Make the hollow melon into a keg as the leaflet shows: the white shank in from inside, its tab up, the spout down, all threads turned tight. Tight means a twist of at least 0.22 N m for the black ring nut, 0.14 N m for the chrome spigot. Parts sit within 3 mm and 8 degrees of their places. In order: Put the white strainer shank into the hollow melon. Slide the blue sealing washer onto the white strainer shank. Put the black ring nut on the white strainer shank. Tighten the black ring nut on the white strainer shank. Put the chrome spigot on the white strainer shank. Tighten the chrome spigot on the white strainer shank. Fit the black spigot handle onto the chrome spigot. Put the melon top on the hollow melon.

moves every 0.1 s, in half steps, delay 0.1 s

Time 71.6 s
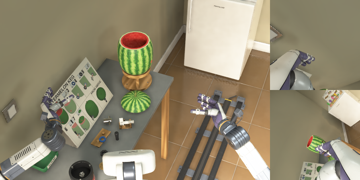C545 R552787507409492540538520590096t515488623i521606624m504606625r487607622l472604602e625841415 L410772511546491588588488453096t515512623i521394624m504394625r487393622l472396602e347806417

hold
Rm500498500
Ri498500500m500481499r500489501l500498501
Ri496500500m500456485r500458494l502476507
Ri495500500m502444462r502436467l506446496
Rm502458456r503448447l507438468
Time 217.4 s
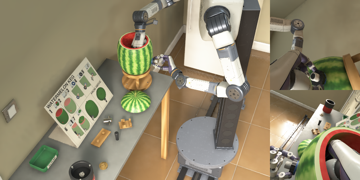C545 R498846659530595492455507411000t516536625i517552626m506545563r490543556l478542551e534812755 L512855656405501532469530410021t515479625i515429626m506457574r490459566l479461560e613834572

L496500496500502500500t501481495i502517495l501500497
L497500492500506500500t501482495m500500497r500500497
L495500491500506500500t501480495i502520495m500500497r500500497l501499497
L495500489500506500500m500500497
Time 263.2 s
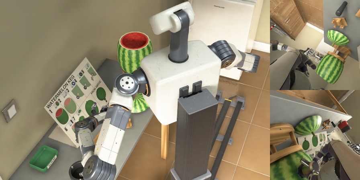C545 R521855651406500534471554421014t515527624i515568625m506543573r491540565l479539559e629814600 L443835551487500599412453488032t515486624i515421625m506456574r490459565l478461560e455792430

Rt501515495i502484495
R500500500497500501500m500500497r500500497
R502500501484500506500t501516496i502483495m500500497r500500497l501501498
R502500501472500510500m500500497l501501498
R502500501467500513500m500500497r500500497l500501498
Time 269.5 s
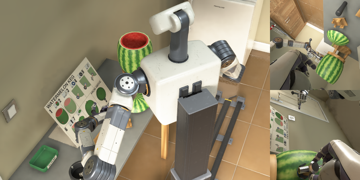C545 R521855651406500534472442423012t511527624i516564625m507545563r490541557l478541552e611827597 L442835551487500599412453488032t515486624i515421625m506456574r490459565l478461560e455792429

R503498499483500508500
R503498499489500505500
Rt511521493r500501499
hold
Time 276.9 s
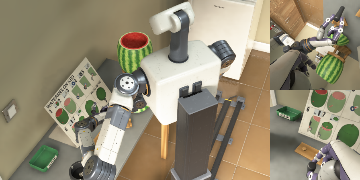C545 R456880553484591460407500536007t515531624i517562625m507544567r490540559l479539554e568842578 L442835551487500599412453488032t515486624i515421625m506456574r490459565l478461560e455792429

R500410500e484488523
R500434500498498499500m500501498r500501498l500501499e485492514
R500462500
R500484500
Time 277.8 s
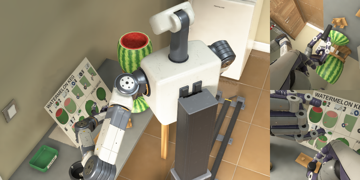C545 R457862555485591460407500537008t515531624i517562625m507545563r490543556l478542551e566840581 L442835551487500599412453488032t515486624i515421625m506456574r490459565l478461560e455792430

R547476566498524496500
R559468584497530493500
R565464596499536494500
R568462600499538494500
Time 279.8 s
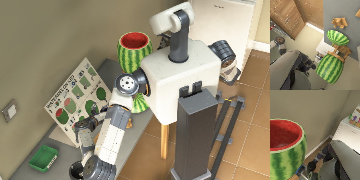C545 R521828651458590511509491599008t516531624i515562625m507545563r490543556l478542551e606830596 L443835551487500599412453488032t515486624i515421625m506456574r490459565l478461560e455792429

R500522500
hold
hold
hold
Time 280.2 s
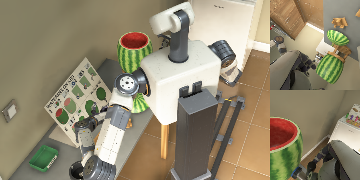C545 R521831652459590512509491599008t516531624i515562625m507545563r490543556l478542551e607831594 L442835551487500599412453488032t515486624i515421625m506456574r490459565l478461560e455792429

Lt500501500i500499500m500500501
Lt500507501i501492501m499499512
Lt500516501i504486501m498486535
Rt501516495 Lt500522499i506478499m499463546
Lt500520498i506481498m501443537
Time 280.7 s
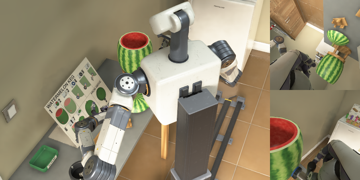C545 R521831652459590512509491599008t516531624i515562625m507545563r490543556l478542551e607831594 L442835551487500599412453488060t515500625i519406626m505444608r490459565l478461560e455792429

Li505488498m502457518
Lm501474502
Lm500488500
Lm500492499
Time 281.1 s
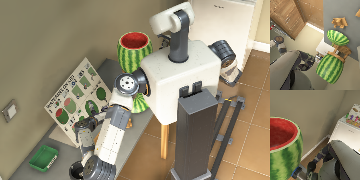C545 R521831652459590512509491599008t516531624i515562625m507545563r490543556l478542551e607831594 L442835551487500599412453488096t515512623i524394624m506398625r490459565l478461560e455792429

hold
hold
R500504500502500501500
R500508500504500501500
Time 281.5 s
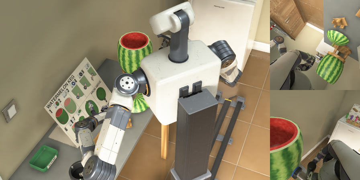C545 R521831652458590512509491599008t516531624i515562625m507545563r490543556l478542551e607831594 L442835551487500599412453488096t515512623i524394624m506393625r490459565l478461560e455792429

R500510500
R502510501
R500512500
R500512500
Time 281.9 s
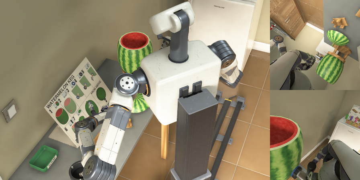C545 R521834652458590514509489599008t516531624i515562625m507545563r490543556l478542551e608831593 L442835551487500599412453488096t515512623i524394624m506393625r490459565l478461560e455792429

R500512500
R500512500
R500512500
R500512500
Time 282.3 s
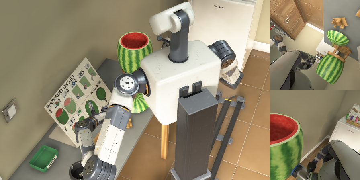C545 R521836652458590514509489599008t516531624i515562625m507545563r490543556l478542551e609832591 L442835551487500599412453488096t515512623i524394624m506393625r490459565l478461560e455792429

R500512500t500516495
R500512500
R500510500
R500500500
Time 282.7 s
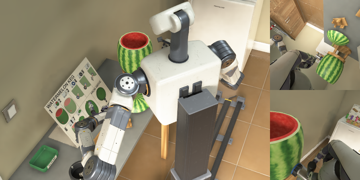C545 R521838652458590514509489599008t516531624i515562625m507545563r490543556l478542551e609832590 L443835550487500599412453488096t515512623i524394624m506393625r490459565l478461560e455792429

hold
R499500502500500500500
hold
hold
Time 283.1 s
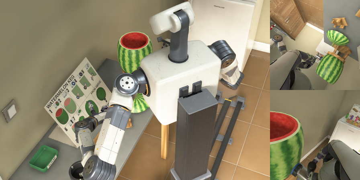C545 R521837652458590514509489599008t515531624i515562625m507545563r490543556l478542551e609832590 L442835551487500599412453488096t515512623i524394624m506393625r490459565l478461560e455792429

hold
Rt501510497i502490497 L497508508502490494500t500486501i500509501m500510500e524524504
Rt500502500i500498500 L493516517505480486500t500483501i500512501m500513500e548548508
Rt500498500i500502500 L489524526507470478500t500485501i500513500m500513500e555560516
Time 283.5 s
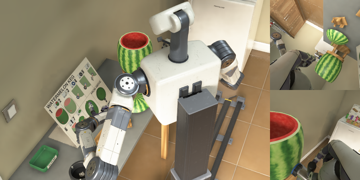C545 R521837652458590514509489599009t515531624i515563625m507545563r490543556l478542551e609832590 L441837552480499598411458481084t515501624i524403626m506402625r490459565l478461560e460797430

R500498500t500496500i500504500 L486530531509462470500t500487500i500511500m500512500
R503478499t500492500i500508500m500500502r500499501l500499501 L481534535509458465500t500486500i500512500m500512500
R511458502t500489500i500511500r500499502 L477536537509456462500t500487500i500513500m500512500
R542456517498502499500t500492500i500508500m500498507r500498506l501498505 L478540536507456458500t500488500i500512500m500512500
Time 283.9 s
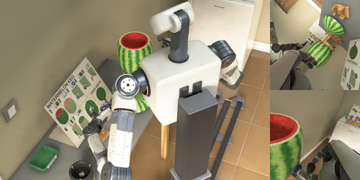C545 R522833652458590514510489599020t515523624i515571626m507545564r490542557l478541552e609831592 L436844559452501587414482453053t515485624i524418625m506417625r490459565l478461560e472810436

R575470532497502498500t500496500m500498508r500499504l501499504 L481542535508458457500t500491500i500512500m500512500
R600486545m500499508r500497505 L485542536507462454500t500501500i500503500m500505500
R610494551497500501500r500498503l501499503e595452485 L490544536506464453500t500497499i500503499m500502499l501500499
R607498549500500500500m499500503r500499503 L492546536506466453500t500498500i500504500m500504500l501500500
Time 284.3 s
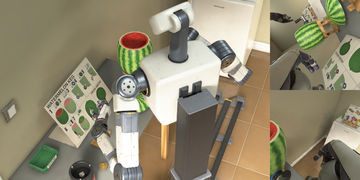C545 R541829660459590512510491599025t515519624i515575625m507544573r490539563l479539556e624823591 L432854566431518570431512429039t515480624i524426625m506426625r490459565l479461560e481821445

R593500544502500501500l501499503 L496548538505468450500t500495500i500503500m500503500
R569500533503500502500r500501502l500500502 L502550543505470447500t501489498i500506499m500506499r500500498l500500498
R546500522 L509548547502472448500t500498500i500501500m500501500r500500501l499500500
R524500511503500499500 L517546553498474446500t500493498i500504499m500504499r500500499l500500499
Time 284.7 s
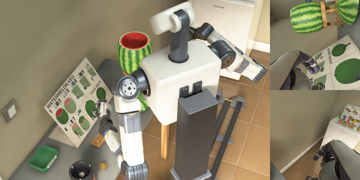C545 R558829668458590514510490599025t515519624i515575626m506543574r490540565l479539559e636816587 L432866577429547553462538416025t516472623i524432625m506431624r490460565l478461559e486830456

Rr500500501 L524544557498478446500t500501501i500499501m500500501r500500501l500500501
L531540560498480443500t499504501r500500501
L541536564496482442500
L552528569492486444500
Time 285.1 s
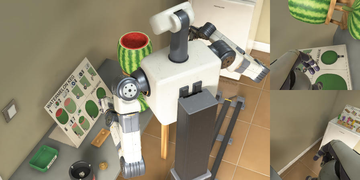C545 R558829668458590514510489599025t515519624i515575626m506543574r490540566l479539559e636816586 L439875588445571544489546412028t515474624i524431625m506431625r490460566l479461559e481837467

L561520573489488442500
L572510576486492442500t500501500e449528574
L581498580484496443500e437524585
L584482575478498446500e442520596
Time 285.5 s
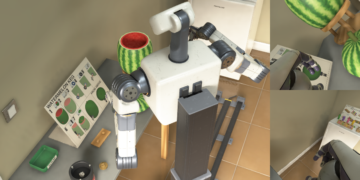C545 R558829668458590514510489599025t515519624i515575626m506543574r490540566l479539559e636816586 L456878604478592533513537408030t515476624i524431625m506431625r490460566l479461559e472843483

L590468571475502449500e444512607
L592452563470506452500e439504618
L586446554466508457500e442494623
L564480537472508471500e456488593
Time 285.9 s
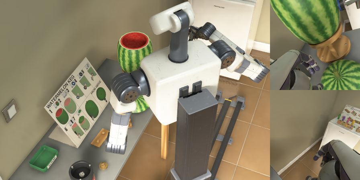C545 R558829668458590514510489599025t515519624i515575626m506543574r490540566l479539559e636816586 L476870617512598513519510402030t515476624i524431625m506431625r490460566l479461559e460844507

L539520522481506482500e480492554
L516542509490504490500
L503542502
R501498498 L500526500
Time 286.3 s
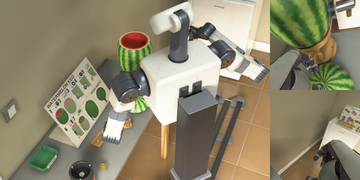C545 R558829668458590514510489599025t515519624i515575626m506543574r490540566l479539559e636816586 L482876620521598503516500401030t515476624i524431625m506431625r490460566l479461559e458843514

hold
hold
hold
hold
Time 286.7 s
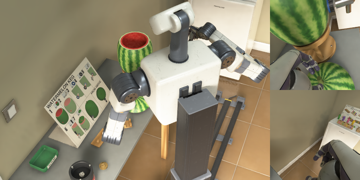C545 R558829668458590514510489599025t515519624i515575626m506543574r490540566l479539559e636816586 L482877620521598503516500401030t515476624i524431625m506431625r490460566l479461559e458843514

L500514500
L499526502
L499532502
L499528502
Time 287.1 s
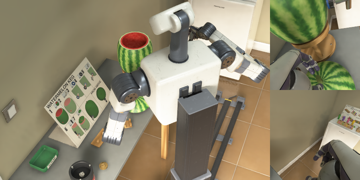C545 R558829668458590514510489599025t515519624i515575626m506543574r490540566l479539559e636816586 L482881620520598503516500401030t515476624i524431625m506431625r490460566l479461559e459843513

L500526500
L500522500
L501514498
hold
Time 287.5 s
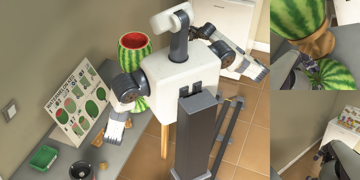C545 R558829668458590514510489599025t515519624i515575626m506543574r490540566l479539559e636816586 L482886620520598503516500401030t515476624i524431625m506431625r490460566l479461559e459844513

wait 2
Lt500495500i500505500m500505500
hold
Lt500495500i500506500m500505500
Lt500495500i500506500m500505500
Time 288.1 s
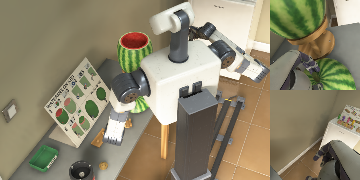C545 R558829668458590514510489599025t515519624i515575626m506543574r490540566l479539559e636816586 L482886620520598503516500401022t515472624i524435626m506435625r490460566l479461559e459844513

Li500506500m500505500
L498502499t500496500i500506500m500505500
Lt500496500i500506500m500505500
Lt500495500i500506500m500505500
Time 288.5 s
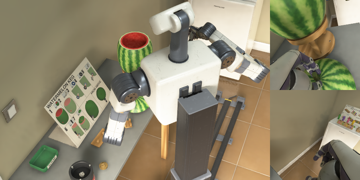C545 R558829668458590514510489599025t515519624i515575626m506543574r490540566l479539559e636816586 L482886620520598503516500401011t515467624i524442626m506440625r490460566l479461559e459844513

L500502500t500501500i500506500m500505500
Li500505499m500505500
Lt500492498m500502499r500500499
Lt501483495i498505497m500504497r500500497l501500498
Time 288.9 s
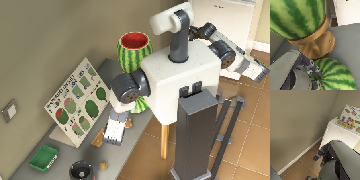C545 R558829668458590514510489599025t515519624i515575626m506543574r490540566l479539559e636816586 L482886620520598504516500401007t515468625i524448626m506444626r490460566l479461559e459843513

Lt502477492i498506497m499506496
Li498507497r500500497l501500497
Lt502481493i498508497m499508496r500500497l501500497
Lm500509496
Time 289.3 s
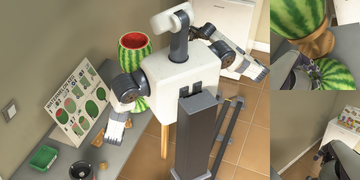C545 R558829668458590514510489599025t515519624i515575626m506543574r490540566l479539559e636816586 L482886620520598503516500401003t515464624i524448625m506443625r490460562l479461556e459844513

Lr500500497l500500498
Lr500500497l500500498
L499500502
L499498502r500499497l500499498
L499494502
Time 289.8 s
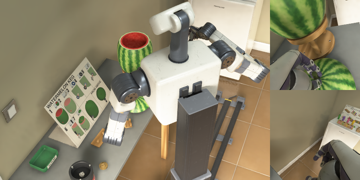C545 R558829668458590514510489599025t515519624i515575626m506543574r490540566l479539559e636816586 L482886620520598503516500401003t515464624i524448625m506443625r491460559l479461554e459844513

L499492502
L499486502r499499499l500499499
L500478500
L501466498
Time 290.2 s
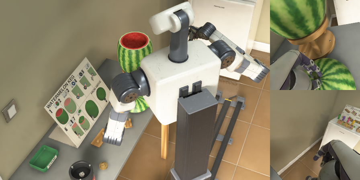C545 R558829669458590514510489599025t515519624i515575626m506543574r490540566l479539559e636816586 L482884620520598503516500401003t515464624i524448625m506443625r490458557l479459552e459843513

L502456494r500499499l500499499
L501440488
L500432486
L500436486
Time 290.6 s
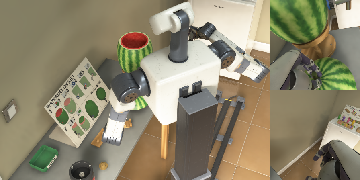C545 R558829669458590514510489599025t515519624i515575626m506543574r490540566l479539559e637816586 L482875618520598503516500401003t515464624i524448625m506443625r490458556l478458551e458843512

L501450488
L500470493
L499486497
hold
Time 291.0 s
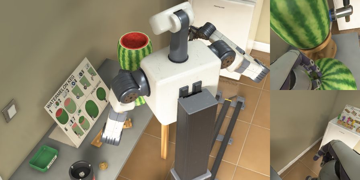C545 R558829668458590514510489599025t515519624i515575626m506543574r490540566l479539559e637816586 L482867616520598503516500401003t515464624i524448625m506443625r490458556l478458551e457843512

hold
L488474499
L477450499501500498500
L465426498499498497500
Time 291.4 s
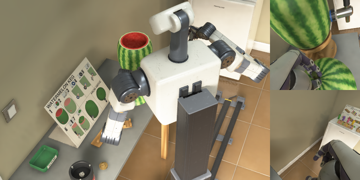C545 R558829669458590514510489599025t515519624i515575626m506543574r490540566l479539559e637816586 L480864616521598503516500401003t515464624i524448625m506443625r490458556l478458551e455842513

L453410497499498497500
L450394499499500497500
L447386503499500497500
L448386505498500496500i498507497m499510495r500499500
